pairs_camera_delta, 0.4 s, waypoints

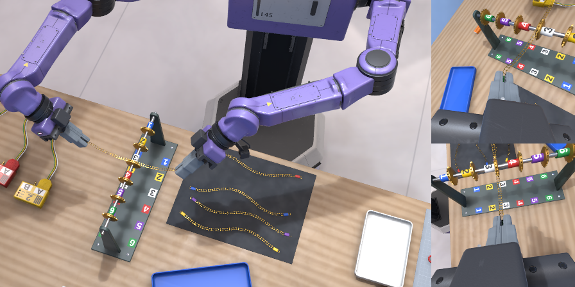R -332 -6 1488, 60 54 60, -31 84 -44, 3. L -81 67 1457, -70 61 37, -9 -59 80, 3. Camera 1524, 2 -47 -88

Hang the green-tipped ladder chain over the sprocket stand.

R: position x=+28 y=+56 z=+85 rotation rx=+0.0 ry=+0.0 rz=+0.1 grip=-3 | L: position x=-33 y=+38 z=+94 grip=-3
